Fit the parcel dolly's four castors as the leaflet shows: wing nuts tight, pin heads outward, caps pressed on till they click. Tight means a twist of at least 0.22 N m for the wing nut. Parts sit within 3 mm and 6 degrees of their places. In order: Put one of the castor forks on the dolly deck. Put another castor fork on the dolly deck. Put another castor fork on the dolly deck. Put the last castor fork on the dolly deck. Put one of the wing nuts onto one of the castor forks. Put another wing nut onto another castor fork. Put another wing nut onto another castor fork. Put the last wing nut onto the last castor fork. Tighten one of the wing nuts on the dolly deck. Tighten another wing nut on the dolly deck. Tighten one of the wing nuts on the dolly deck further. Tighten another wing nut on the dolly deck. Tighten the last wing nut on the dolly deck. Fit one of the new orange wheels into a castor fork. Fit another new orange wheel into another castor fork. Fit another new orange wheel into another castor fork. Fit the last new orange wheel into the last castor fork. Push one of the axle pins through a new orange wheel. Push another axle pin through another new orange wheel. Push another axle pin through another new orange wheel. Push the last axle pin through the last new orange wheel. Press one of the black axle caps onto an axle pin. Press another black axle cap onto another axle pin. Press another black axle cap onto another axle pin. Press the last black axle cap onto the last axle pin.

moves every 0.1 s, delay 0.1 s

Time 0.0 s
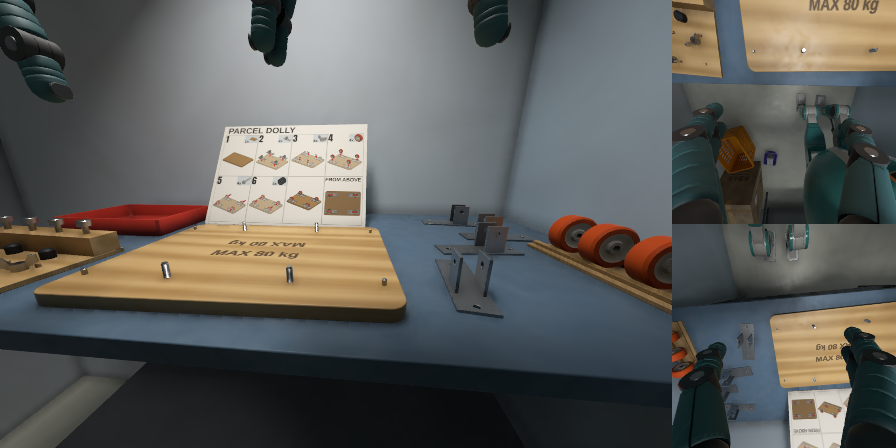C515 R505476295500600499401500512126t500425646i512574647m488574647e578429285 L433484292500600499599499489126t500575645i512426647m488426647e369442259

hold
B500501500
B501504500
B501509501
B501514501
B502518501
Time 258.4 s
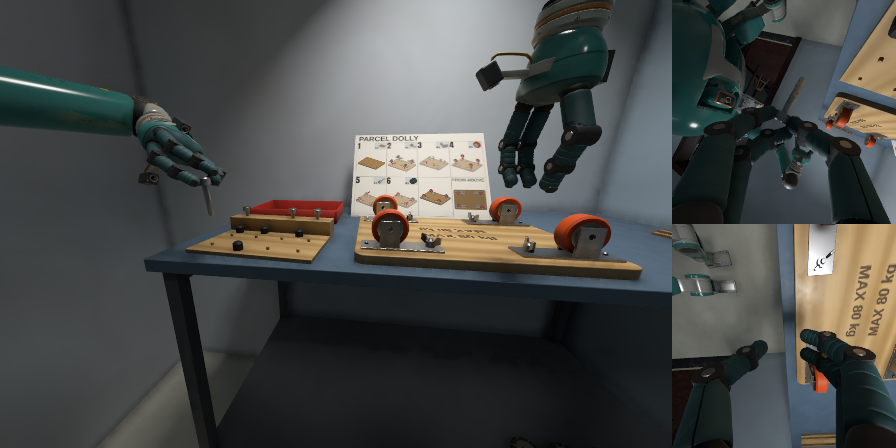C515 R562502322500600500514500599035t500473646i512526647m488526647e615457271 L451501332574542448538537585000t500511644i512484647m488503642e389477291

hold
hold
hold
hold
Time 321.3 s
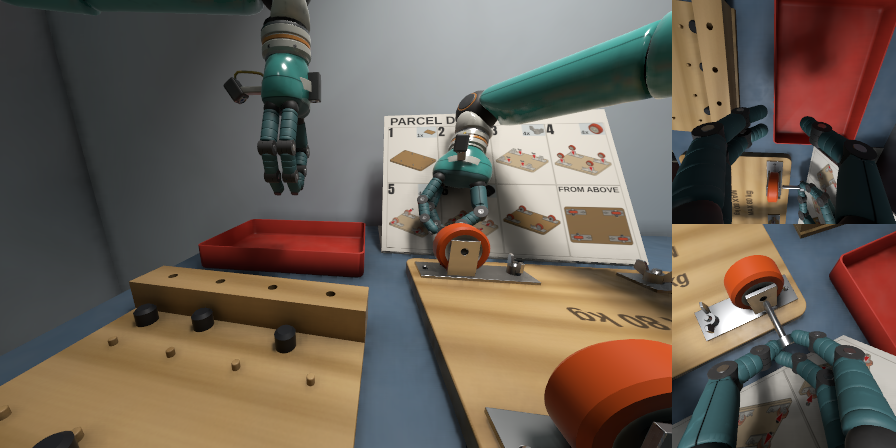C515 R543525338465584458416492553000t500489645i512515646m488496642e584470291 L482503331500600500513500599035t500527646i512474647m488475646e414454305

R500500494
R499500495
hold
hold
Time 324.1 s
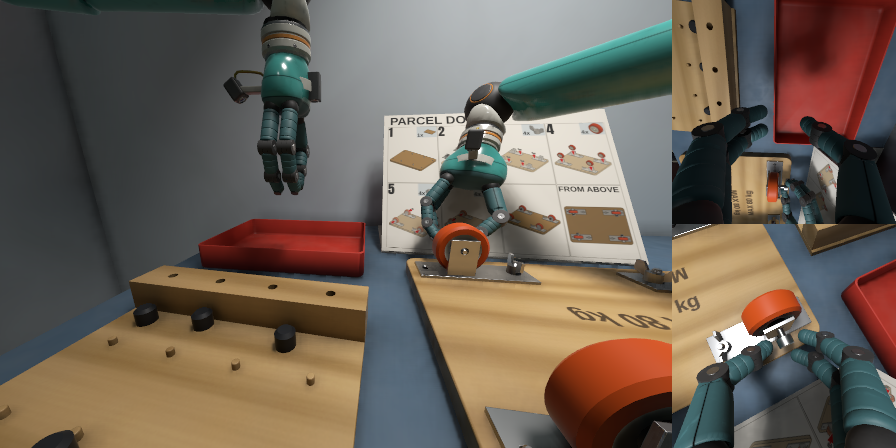C515 R542524329465584458416492553023t500479645i512523647m488516645e595469286 L482503331500600500513500599035t500527646i512474647m488475646e414454305

hold
hold
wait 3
R498500506
R496499516
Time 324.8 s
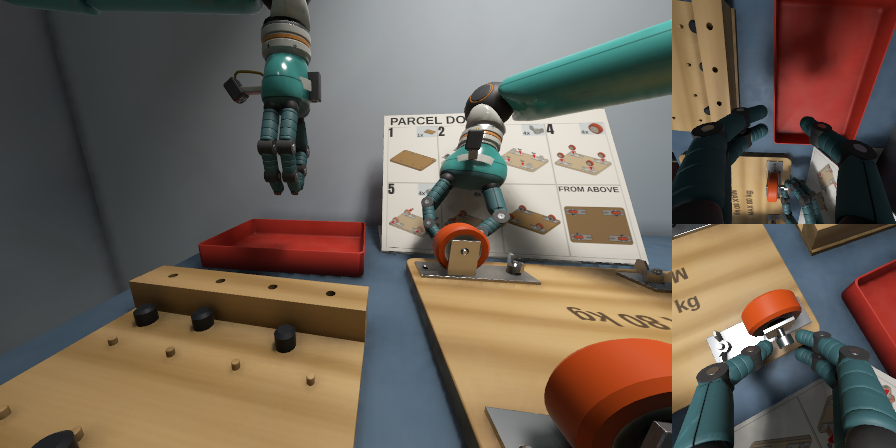C515 R542524329465584458416492553024t500479645i512520647m488520646e595469286 L482503331500600500513500599035t500527646i512474647m488475646e414454305

R491497517
R486496508
R487497498
R492498492
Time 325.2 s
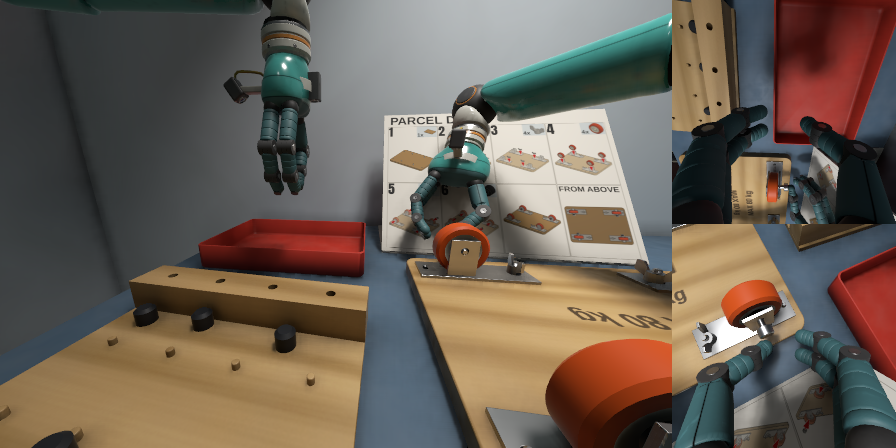C515 R539524334465584458416492553024t500479645i512520647m488520646e588470290 L482503331500600500513500599035t500527646i512474647m488475646e414454305

R498499492
R500500495
R503499499
R509497501
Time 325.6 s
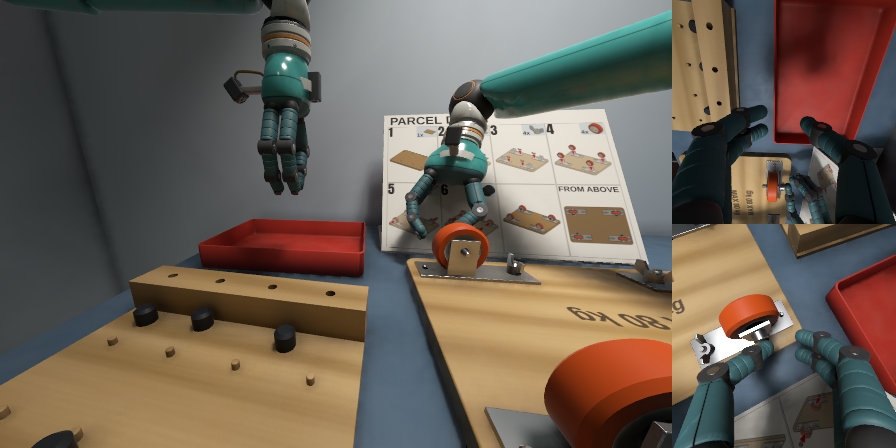C515 R537523331465584458416492553022t500480645i512520647m488520646e590469289 L482503331500600500513500599035t500527646i512474647m488475646e414454305

R513496503t500498501
R513497503
R509498502
hold
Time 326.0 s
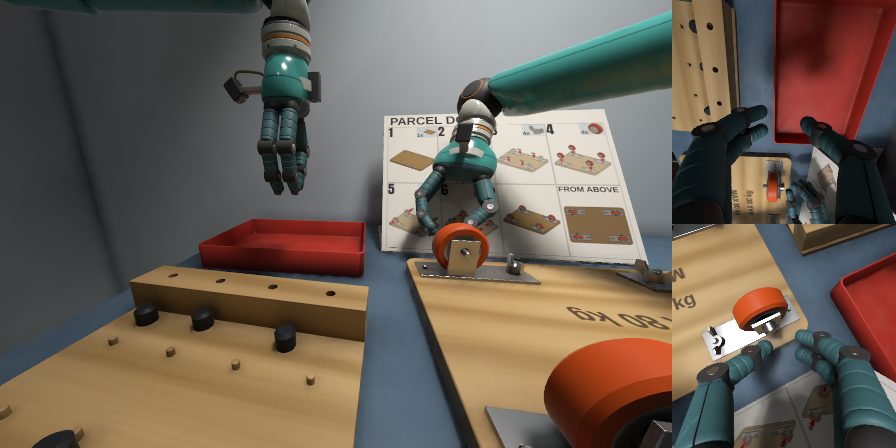C515 R541522332465584458416492553024t500478646i512520647m488520646e591469289 L482503331500600500513500599035t500527646i512474647m488475646e414454305

Rt500501500
hold
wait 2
R502487500503500497500e505487497
R506475498508500493500e513476493
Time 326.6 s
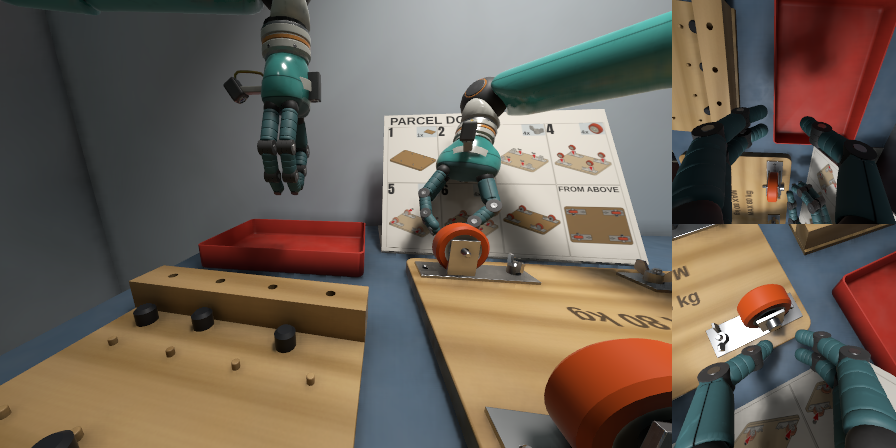C515 R542521333465584458416492553023t500479646i512520647m488520646e591469288 L482503331500600500513500599035t500527646i512474647m488475646e414454305

R515470491513500489500e526470484
R523473484516500487500
R528475480518500486500
R528478479518500485500
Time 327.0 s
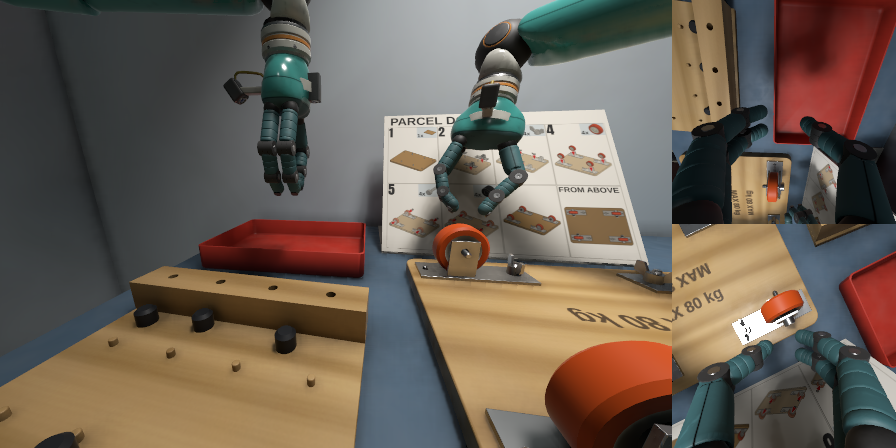C515 R549511330479594474415495552023t500479646i512520647m488520646e602457282 L482503331500600500513500599035t500527646i512474647m488475646e414454305

R525482481515500487500
R521486484512500489500
R512493491507500494500
R504498497502500498500
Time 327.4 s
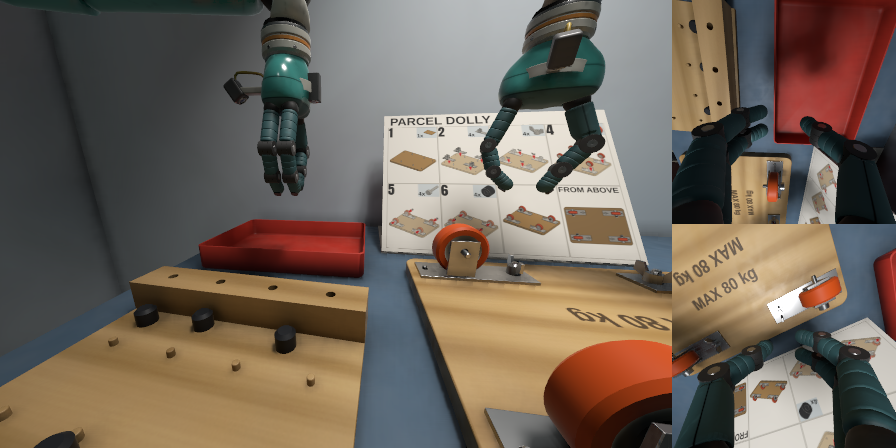C515 R560502322498600498414499551023t500479646i512520647m488520646e614448270 L482503331500600500513500599035t500527646i512474647m488475646e414454305

hold
hold
B499500500
B493497500
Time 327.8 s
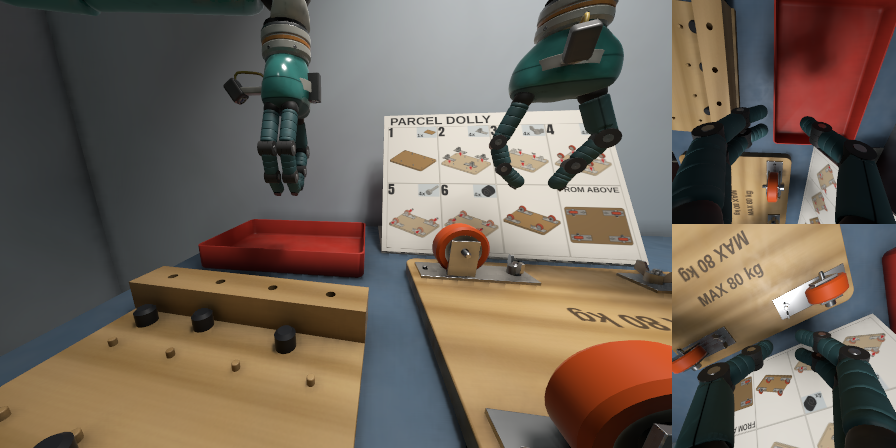C515 R562502321500600500414500551023t500479646i512520647m488520646e615448269 L482503331500600500513500599035t500527646i512474647m488475646e414454305

B481492500
B468487499
B457483499
B449480499
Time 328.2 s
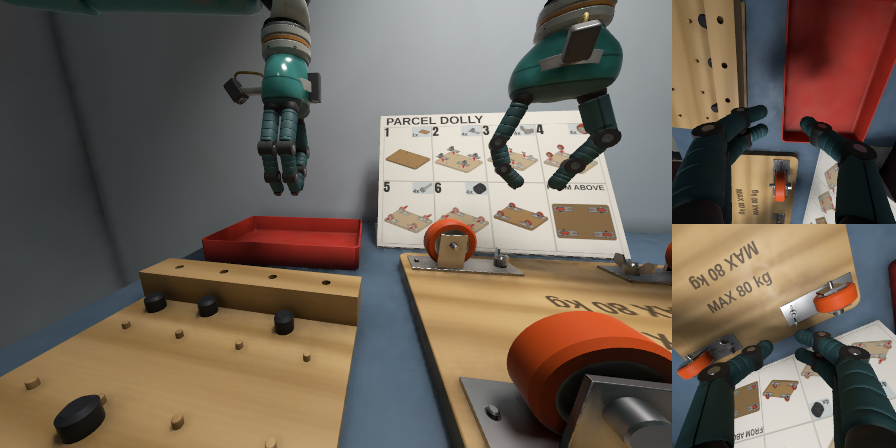C515 R562502321500600500414500551023t500479646i512520647m488520646e615448268 L482504331500600500513500599035t500527646i512474647m488475646e414454304

L500499499 B445479500
R500500500 B444479500
B448480499
B455482499
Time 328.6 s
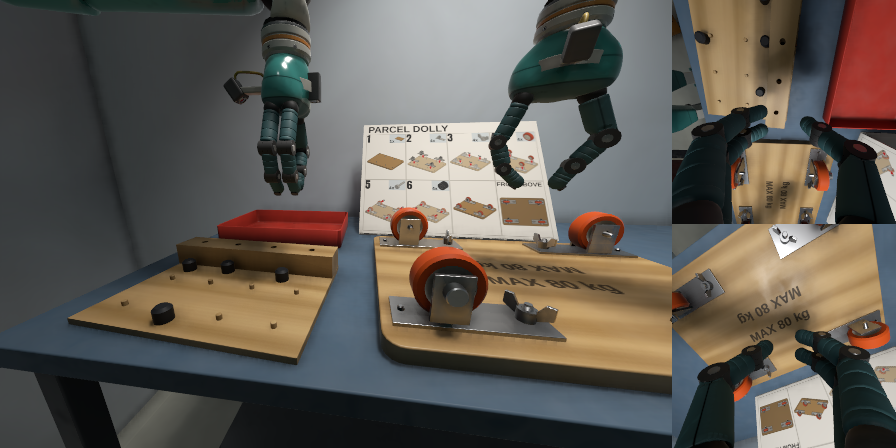C515 R561502321500600500414500551023t500479646i512520647m488520646e614448269 L482503331500600500513500599035t500527646i512474647m488475646e414454305

B465486499
B476490500
B489496500
hold
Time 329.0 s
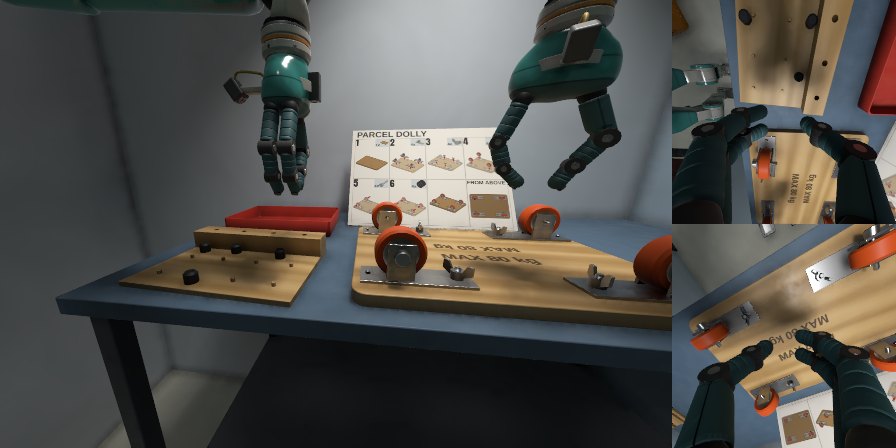C515 R561502321500600500414499551023t500479646i512520647m488520646e614448270 L482503331500600500513500599035t500527646i512474647m488475646e414454305

hold
hold
hold
hold
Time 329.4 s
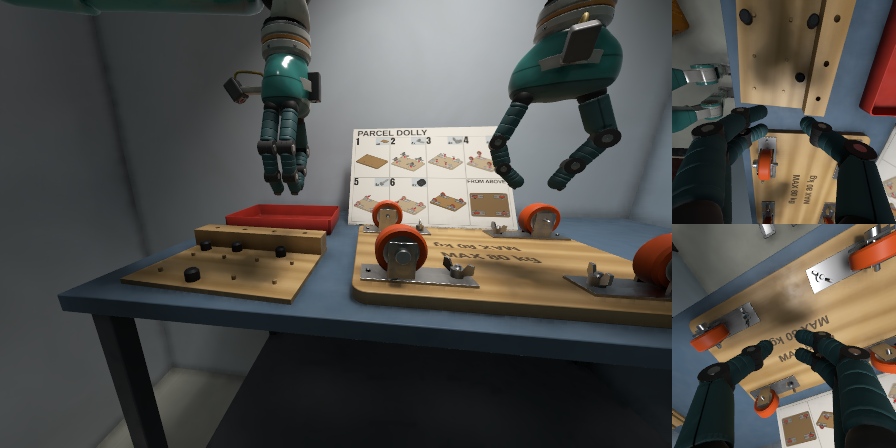C515 R561502321500600500414500551023t500479646i512520647m488520646e615448269 L482503331500600500513500599035t500527646i512474647m488475646e414454304

hold
hold
L499504502507511503500t500495500i500506500m500504500
L497509503515523506500
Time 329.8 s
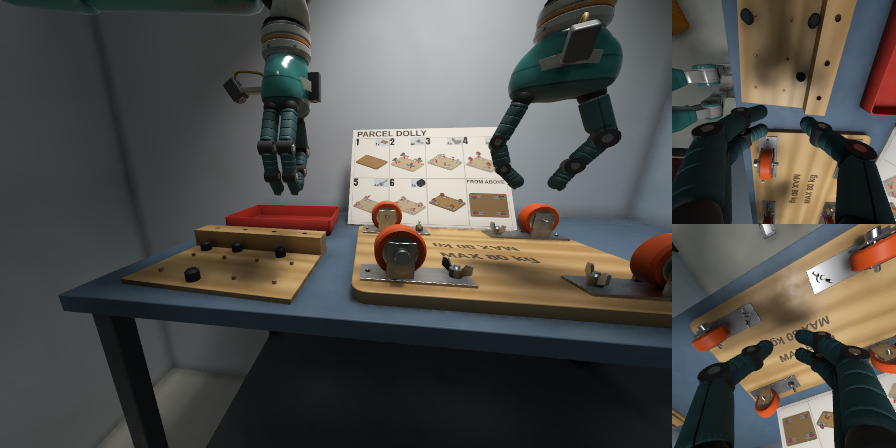C515 R561502321500600500414500551023t500479646i512520647m488520646e615448269 L482503331500600500513500599035t500527646i512474647m488475646e414454304

L496510504518527508500t500495500i500506500m500504500
L496510504517526510500t500499499i500501499m500500501
L497511504516525512500t500496499i500504499m500503500
L497511505516525513500t500498500i500501500m500503500
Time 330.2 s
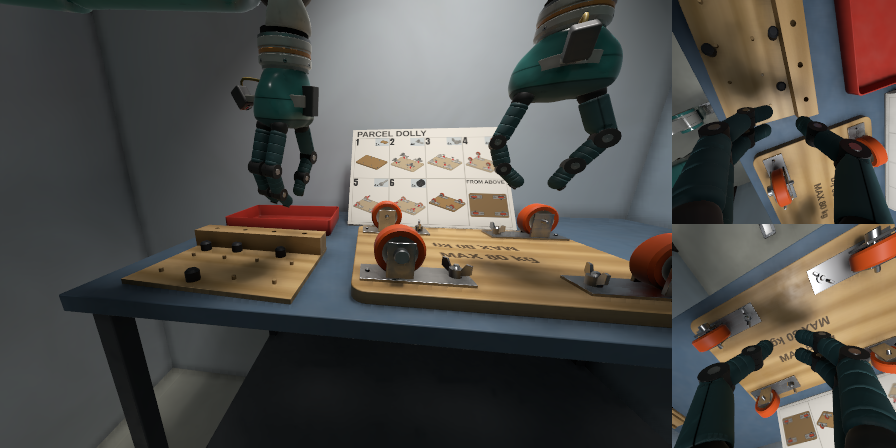C515 R561502321500600500414500551023t500479646i512520647m488520646e615448269 L480507333493596525549481585026t500522645i512480647m488478647e412454304

L497511505515524515500t500497499i500503499m500503499
L496511504515523517500t500494498i500506498m500505498
L497511504515523518500t500501500i500500501m500501500
L497512504514521520500t500502501i500498501
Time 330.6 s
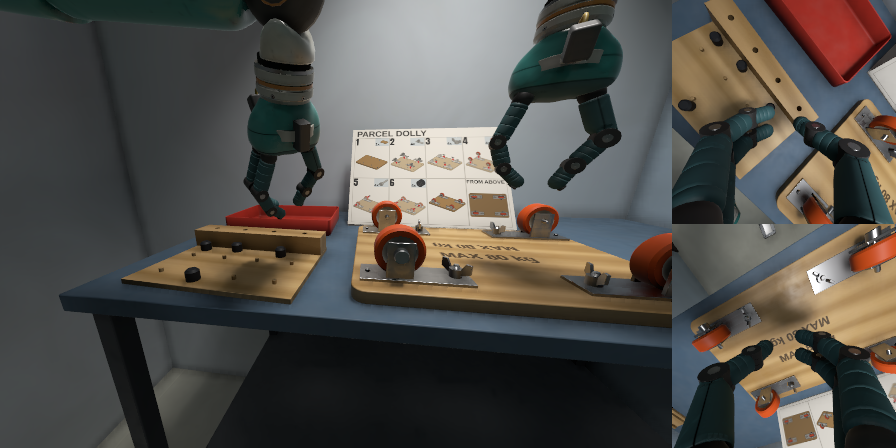C515 R561502321500600500414500551023t500479646i512520647m488520646e615448269 L478512336486585551580480556019t500518644i512483646m488481646e414455305

L496512504514519522500
L496512504514519523500
L496512504513518524500e518499505
L497512504513516525500e528489505
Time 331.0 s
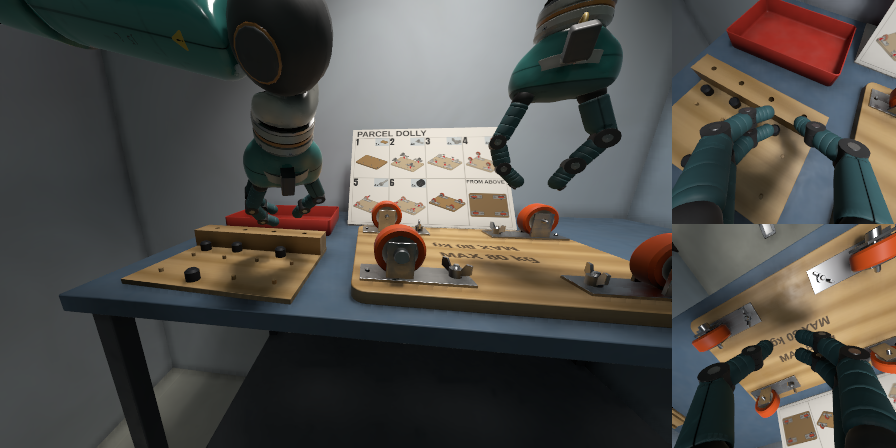C515 R561502321500600500414500551023t500479646i512520647m488520646e614448269 L476517338480566572597501526021t500520645i512481647m488481646e419456306

L498511505512513524500e538481504
L498509505510511522500e541479502
L497507502506506514500e527488501
Le509496500
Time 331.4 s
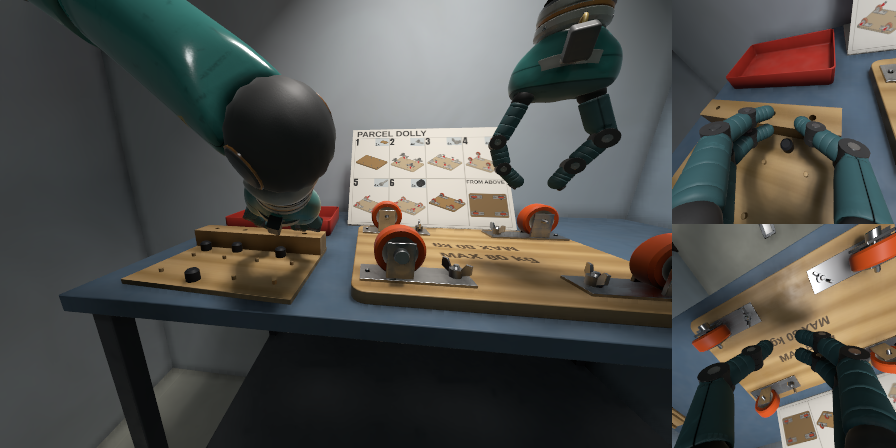C515 R561502321500600500414500551023t500479646i512520647m488520646e614448269 L475521341477545586594534508021t500520645i512481647m488481646e434450308

L499500500500500500500
hold
hold
hold
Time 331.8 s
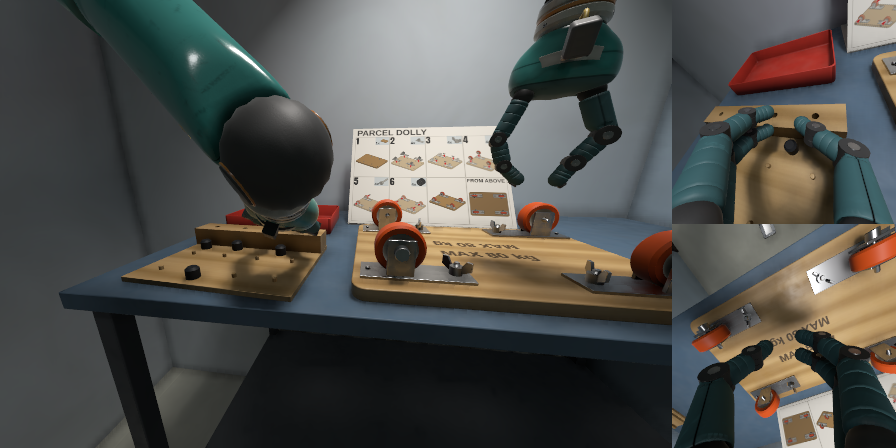C515 R561501321500600500414500551023t500479646i512520647m488520646e615448269 L474521341476542588592537507021t500520645i512481647m488481646e436448308

hold
hold
L500501501
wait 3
L498511497500499500500
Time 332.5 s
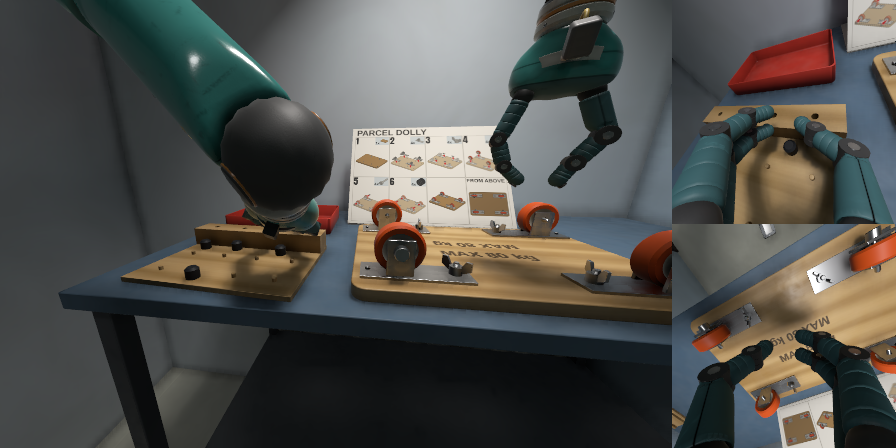C515 R561501321500600500414500551023t500479646i512520647m488520646e615448269 L474521341476542587593537507021t500520645i512481647m488481646e436448308

L497522494500498500500
L497525495
L495528495t500504502
L493527494t500508503
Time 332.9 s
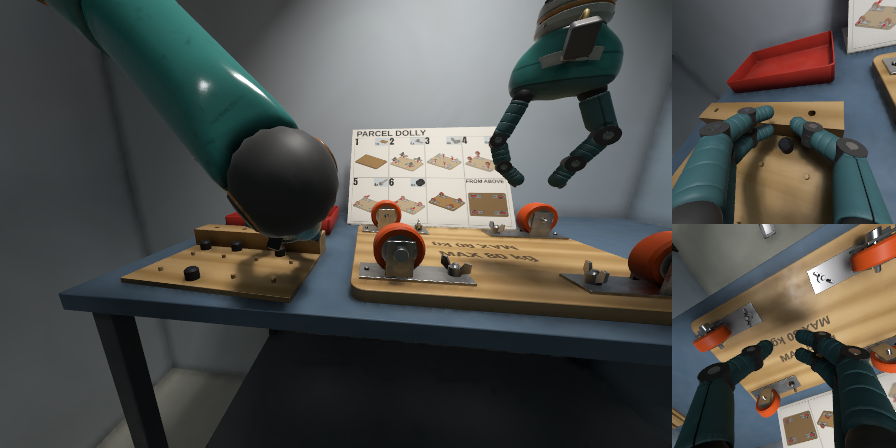C515 R562501321500600500414500551023t500479646i512520647m488520646e614448269 L475524341476539589593535510015t500514643i512481647m488481646e438453310

L499501502500500500500t500511505
R499500502 L499501502t500514506
L499502502t500515505
Lt500514504
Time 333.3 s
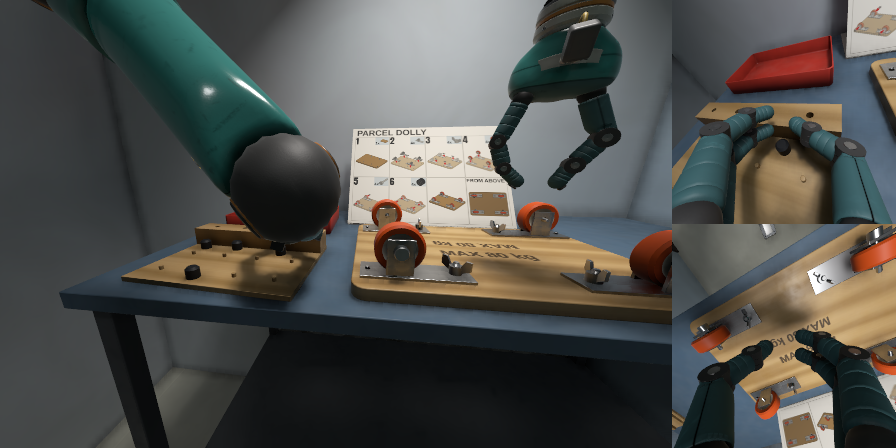C515 R562502321500600500414500551023t500479646i512520647m488520646e615448269 L476523342476537590594533511016t500514644i512481647m488481646e439453309

Lt500514504
hold
L500503500t500514504
R500501501 L500502500t500514503
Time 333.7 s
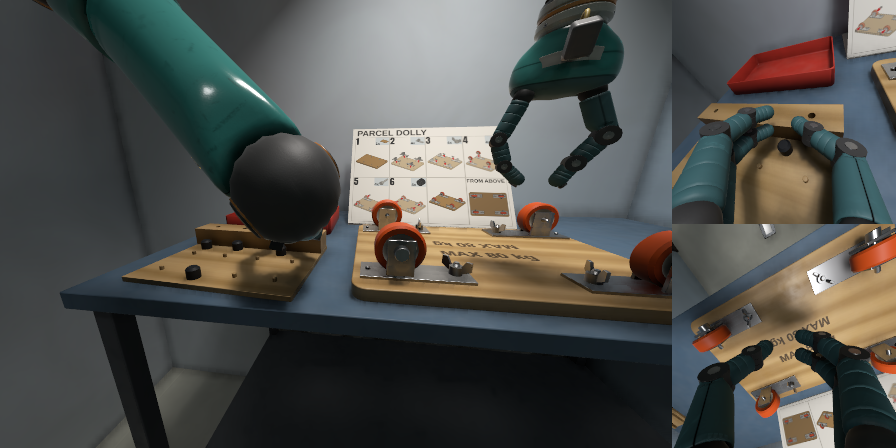C515 R562501321500600500414500551023t500479646i512520647m488520646e615448269 L475523342476537590593534511019t500517645i512481647m488481646e438453310

Lt500514503
L500502500
L500502500t500512502
L500501500
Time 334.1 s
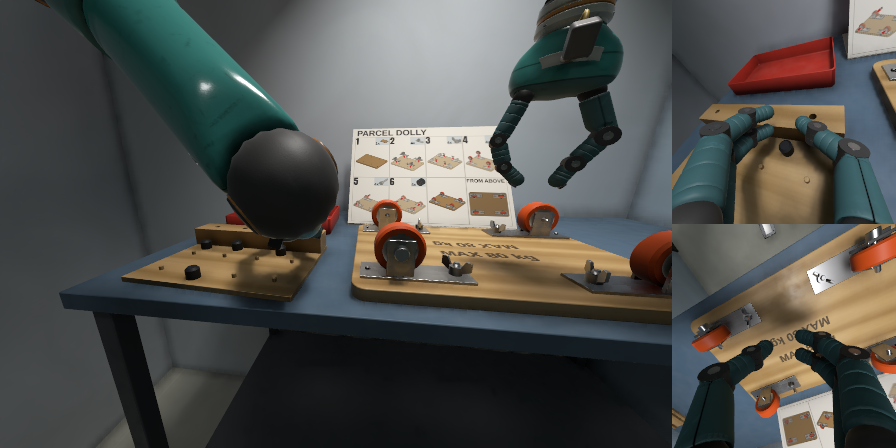C515 R562501321500600500414500551023t500479646i512520647m488520646e615448269 L475523341476537590593534511024t500522646i512481647m488481646e438452309

L500501500t500509502
L500500500t500507501
L500498499500502500500t500504501
L498490496503505502500t500502500e504485497
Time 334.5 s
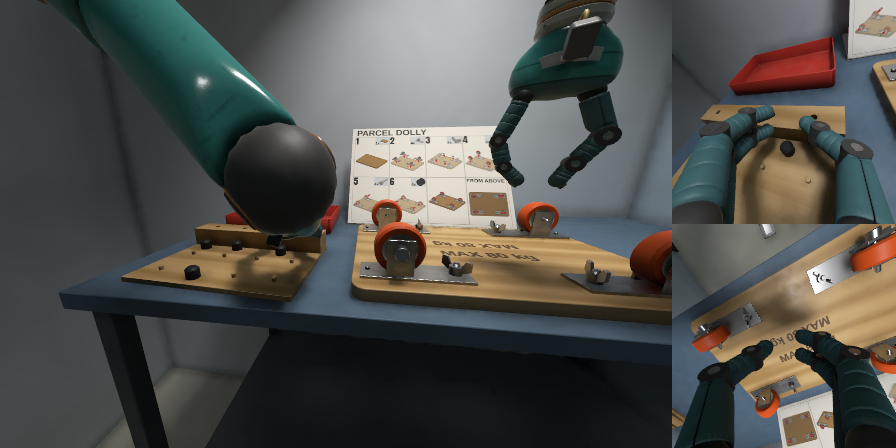C515 R562501321500600500414500551023t500479646i512520647m488520646e615448269 L475522341476537590593534511028t500527647i512481647m488481646e438452309

L496488492506509503500t500499500e508480496
L496501489507511504500t500494499
L495514490506510504500t500493498
L497511495
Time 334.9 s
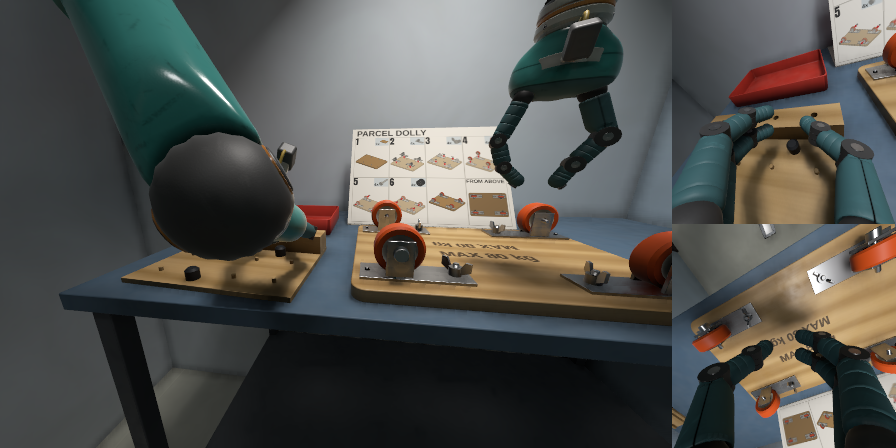C515 R562502321500600500414500551023t500479646i512520647m488520646e615448269 L474521338487529595592538501027t500525647i512481647m488481646e440448308

L500503498501502500500t500496499
Lt500498500
hold
hold
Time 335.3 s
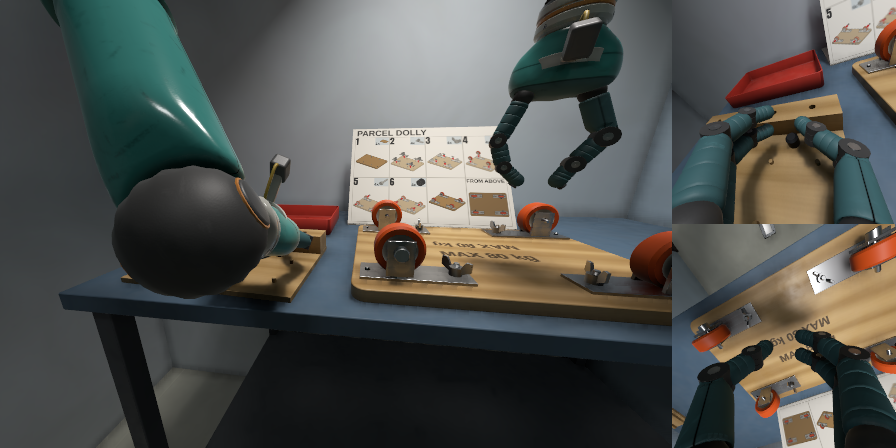C515 R562502321500600500414500551023t500479646i512520647m488520646e615448269 L473523337490527596592539499022t500520646i512481647m488481646e441450309

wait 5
L500511504500499500500
L500521507
L500521505
L501515502501500500500
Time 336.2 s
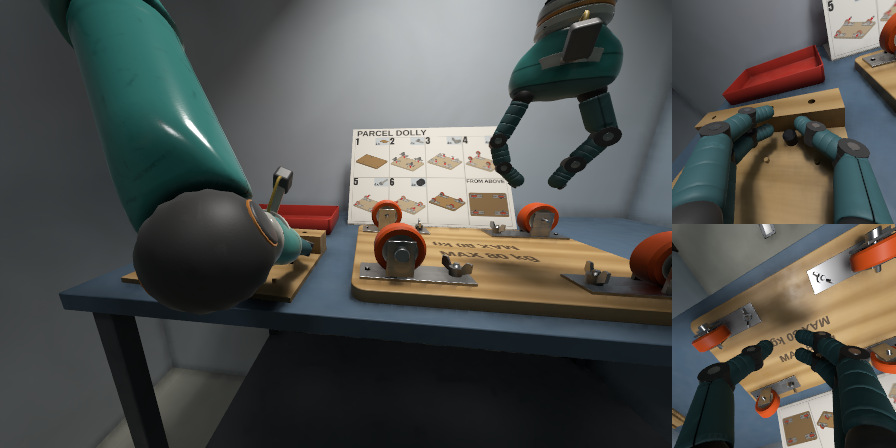C515 R562502321500600500414500551023t500479646i512520647m488520646e615448269 L473527338489527596592539500022t500520646i512481647m488481646e442454310

L500509500
hold
hold
hold
hold
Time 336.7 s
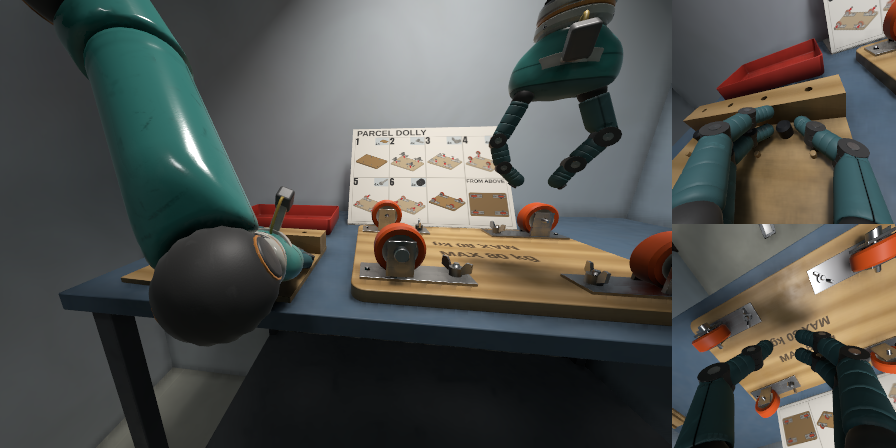C515 R562502321500600500414500551023t500479646i512520647m488520646e615448269 L473531339489526596592539500022t500520645i512481647m488481646e443458310

Lt500495500i500505500m500505500
hold
Lt500495500i500505500
Lt500495500i500505500m500505500
Lt500500499i500505500m500501500
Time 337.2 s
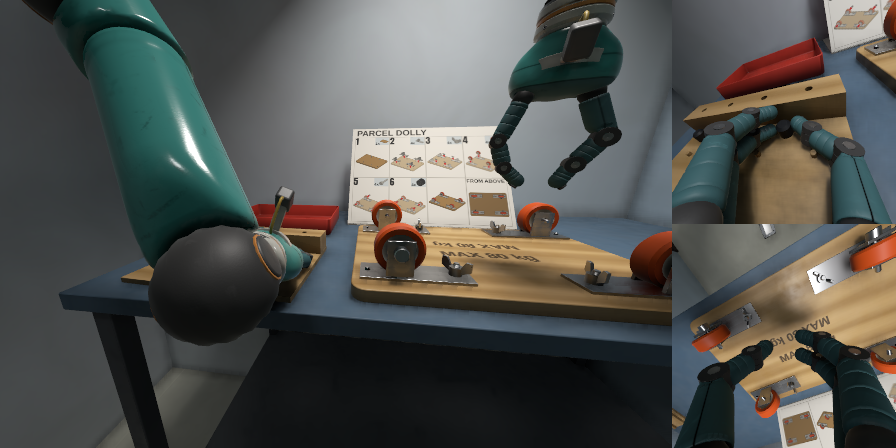C515 R562502321500600500414500551023t500479646i512520647m488520646e615448269 L473531339489526596592539500014t500516646i512485647m488485647e443458310

Li500505500m500500499
Lt500501500i500505500
Li500505500
Li500505500
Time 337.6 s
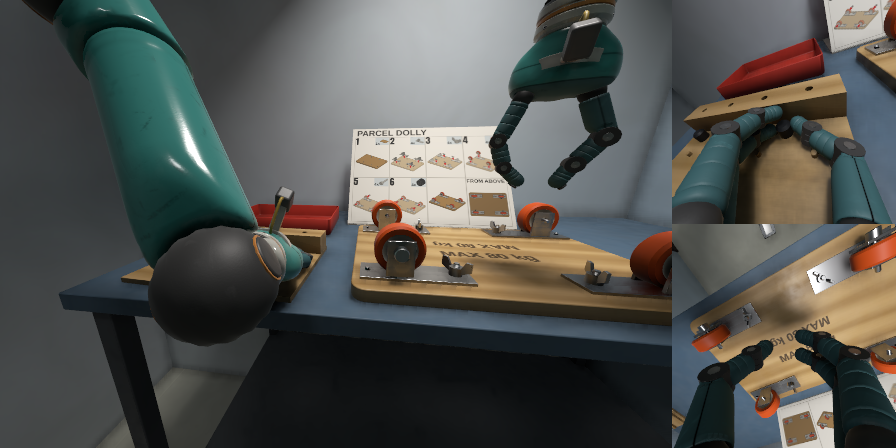C515 R562502321500600500414500551023t500479646i512520647m488520646e615448269 L473531339489526596592539500011t500516645i512491647m488484646e443458310

Lt500495498i500503498m500503499
Lt500489496i500506497m500508498
Lt500486494i500508496m500511497
Lt500489495i500506497m500512496
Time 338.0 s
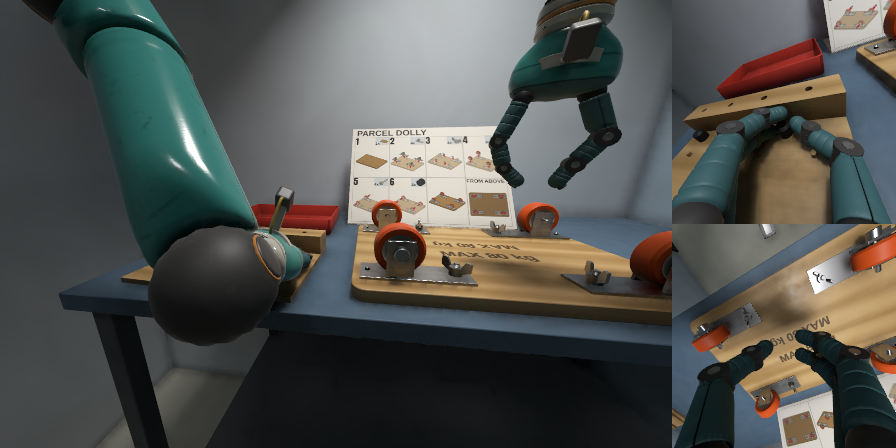C515 R562502321500600500414500551023t500479646i512520647m488520646e615448269 L473531339489526596592539500006t500514645i512496645m488485646e443458310

Lt500495498i500501500m500510497
L500500500t500499500i500497501m500509497
hold
hold
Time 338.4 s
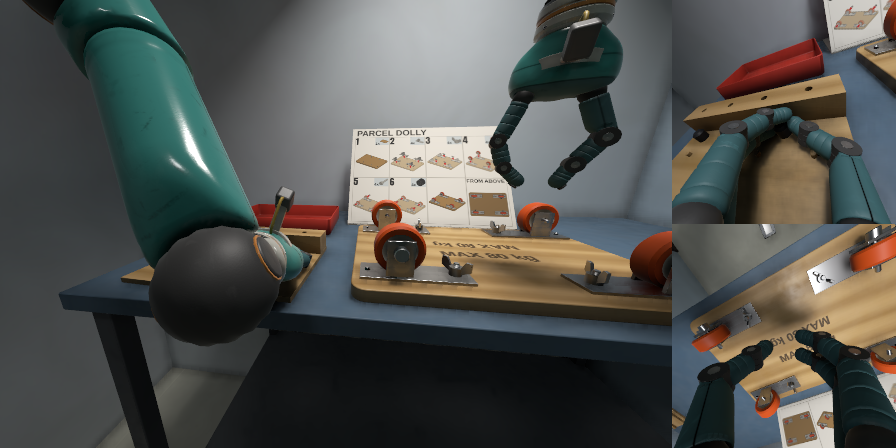C515 R562502321500600500414500551023t500479646i512520647m488520646e615448269 L473531339489526596592539500003t500513645i512500644m488484647e443458310

Lm500507498
hold
hold
Rt500501500i500499500m500499500 L501486501495501500500
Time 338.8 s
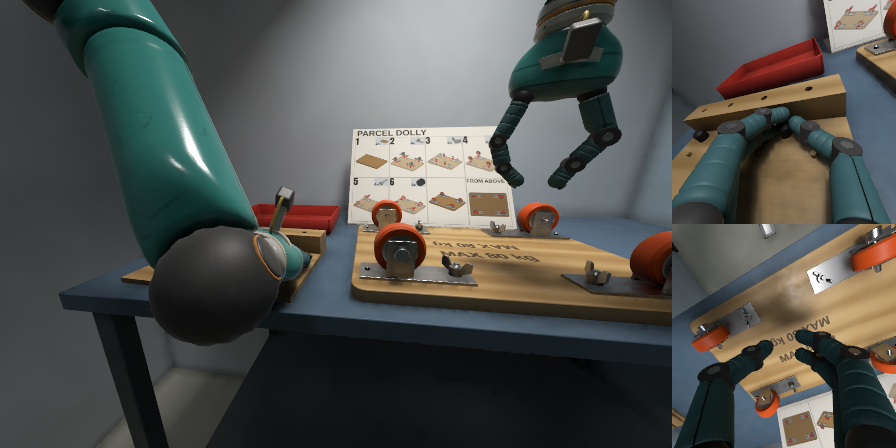C515 R562502321500600500414500551023t500479646i512520647m488520646e615448269 L473531339489526596592539500005t500514645i512498644m488485647e443458310

R497500499500499500500 L503473501489502499500
R479498493503495499500 L511471500482504499500t500495498
R460497487507491499500 L520477499474506498500t500496499
R450499484509489498500 L526484499471507497500t500495498m500507497e475455482
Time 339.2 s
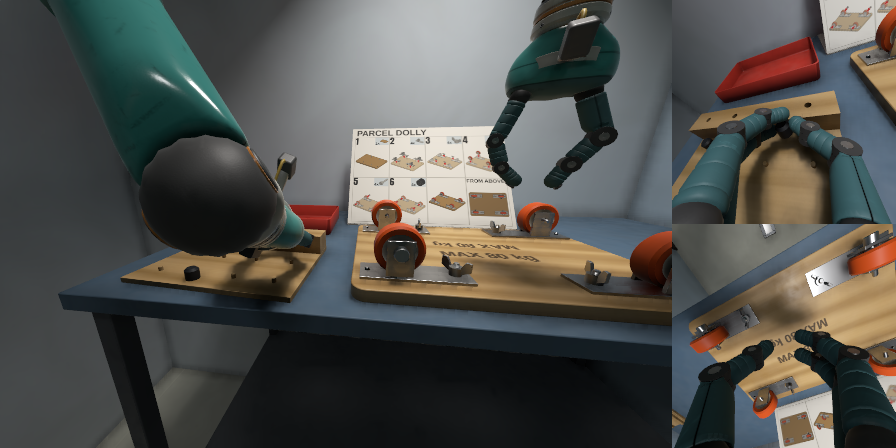C515 R558501320500600502413499549022t500480646i512519646m488519646e613448270 L476523339493541591593537491005t500514645i512498644m488485647e435444307

R448501483509489497500 L529490499471507497500t500494498i500501500m500509497
R447505483508489498500e472495522 L531495499470507497500t500493497i500502499
R447509484508488498500e467495523 L532498498469508497500t500492497i500503499m500510496
R450516484508488496500 L532500498470508496500t500491496i500503498m500511495
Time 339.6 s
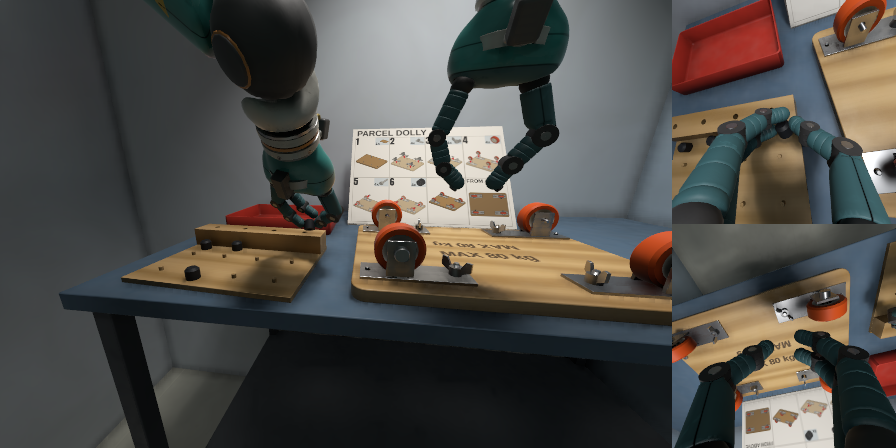C515 R535502313502599516406497533022t500480646i512519646m488519646e604446278 L489519338504576565592522468005t500513645i512498644m488485647e428429301

R453521485509489496500 L533501499470508496500t500490496i500503499m500513495
R463530488508490497500 L532504498470508496500
R474534492507490497500 L532505498470508495500
R486528495505493497500 L532507497470508495500i500502499
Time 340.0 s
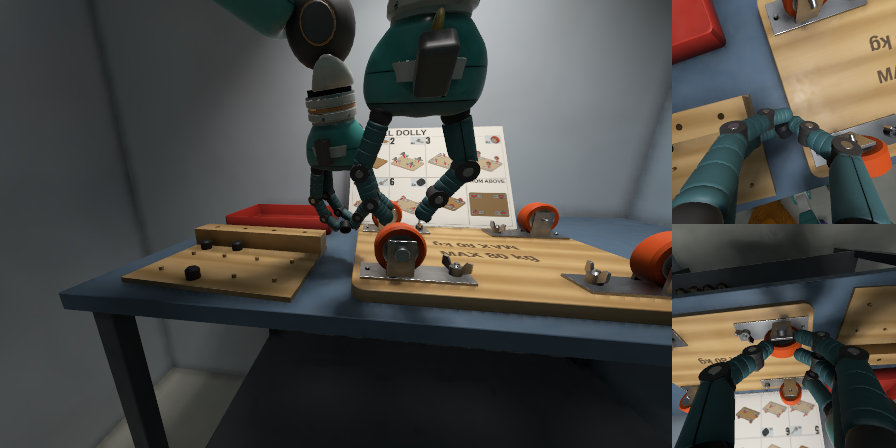C515 R516511307504596529401499516022t500480646i512519646m488519646e588448288 L504519337516596525588497453002t500513645i512501643m488485646e431432302

R494519498503496499500 L532507497470508495500
R499509500501498500500 L528506498474507496500
R501503499500499500500 L522505498479506496500t500494498i500498501m500511496
L513503499488503497500t500498499i500496502m500508497
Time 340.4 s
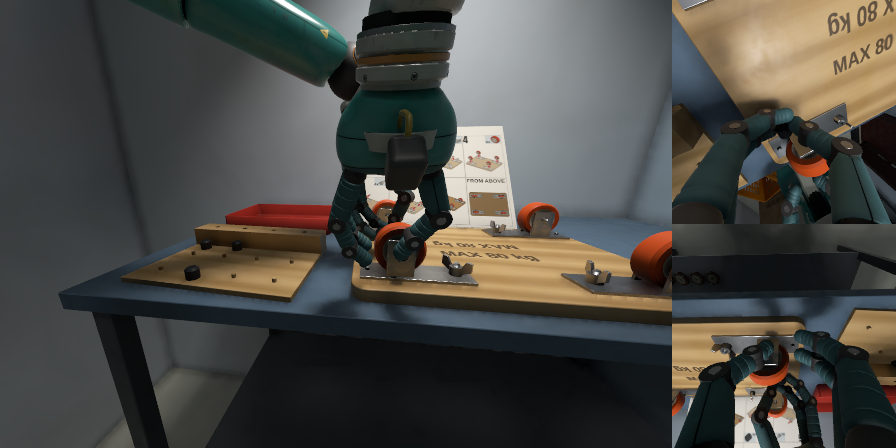C515 R512520306504594534400501509022t500480646i512519646m488519646e583453291 L517521335524595481581470450002t500513645i512502643m488485646e442449309

R500500500
Lt500497499
hold
hold
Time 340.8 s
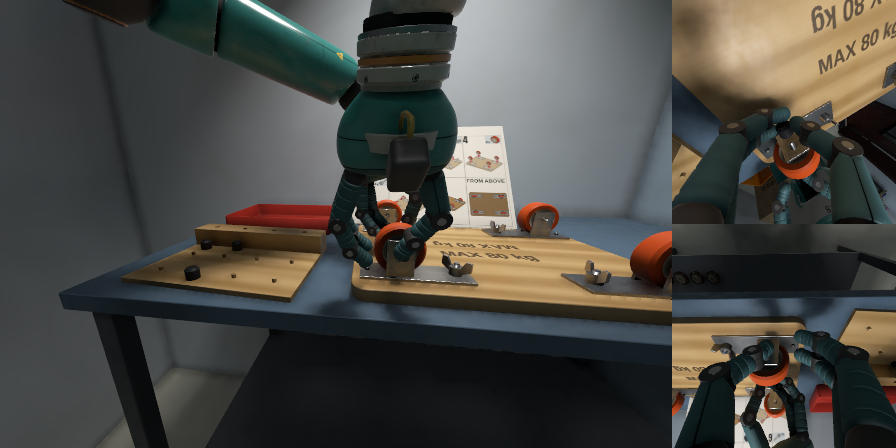C515 R512520306504594534400501509022t500480646i512519646m488519646e583453291 L521522334526592470579462451005t500514645i512498644m488486646e447455309

hold
L500500500
R500501500 L500500499
R502506503 L499499493501501500500
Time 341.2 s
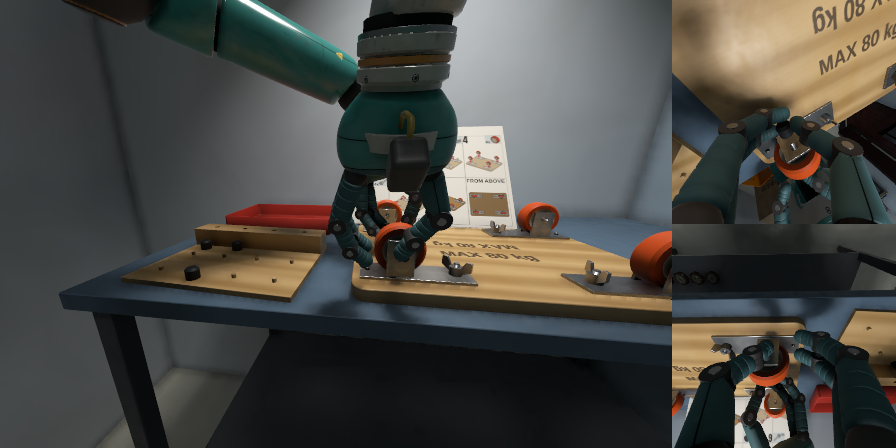C515 R512520306504594534400501509022t500480646i512519646m488519646e583453291 L521522334526592470579462451005t500515646i512498644m488486646e447454309

R504510506 L498498487502501500500
R504508507 L498499490
R503504507
hold
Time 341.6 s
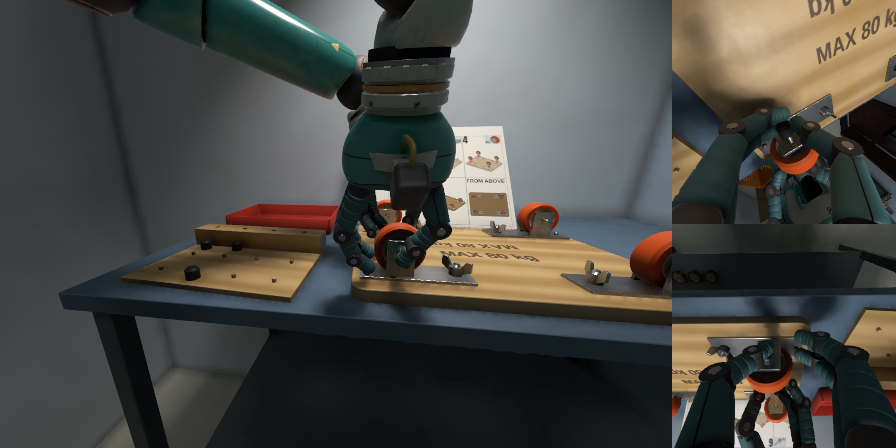C515 R513523308504594534400501509022t500480646i512519646m488519646e584455291 L520522331525593472579463450005t500515646i512498644m488486646e444452309

hold
hold
Rt500499500 L500500496
L500500493
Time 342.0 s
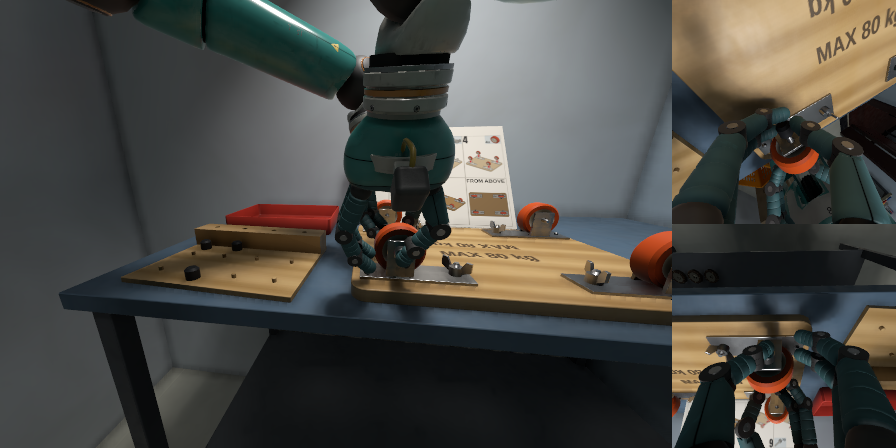C515 R513523309504594534400501509021t500480646i512519646m488519646e584455291 L520522331525593472578463450005t500515646i512498644m488486646e444452309

L499499492
L499499492
L499500495
hold
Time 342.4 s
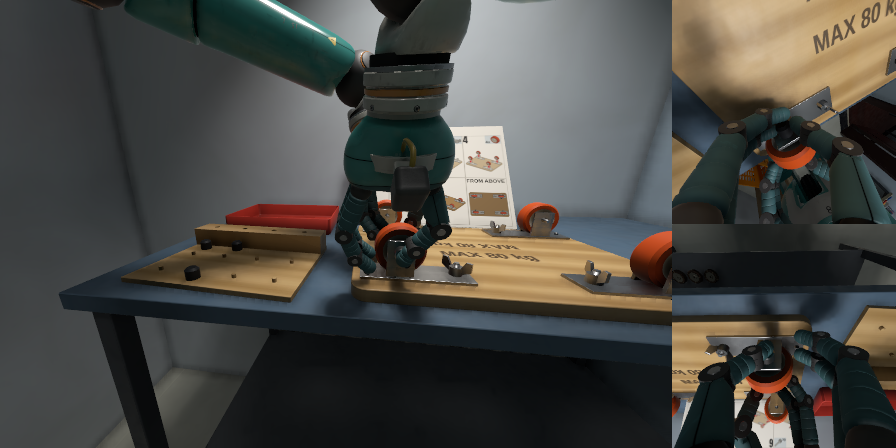C515 R513523309504594534400501509022t500480645i512519646m488519646e584455291 L520521327525593472579463450005t500514645i512498644m488486646e442451309

R500500501 L500500498500500500500t500494498i500501500m500508497
Lt500493498m500509497
L500500499t500492497i500502499m500511496
Lt500491497i500503499m500512496
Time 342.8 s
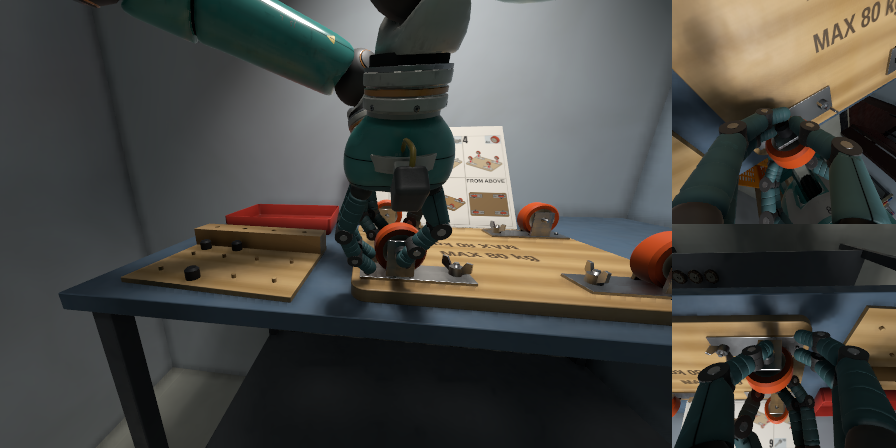C515 R513523309504594534400501509022t500480645i512519646m488519646e584455291 L520521327525593472579464450004t500513645i512499644m488485646e442451309

Lt500490496i500504498m500513495
Lm500514495
L500501499t500493497i500501499m500511496
Lt500498499i500499500m500504499
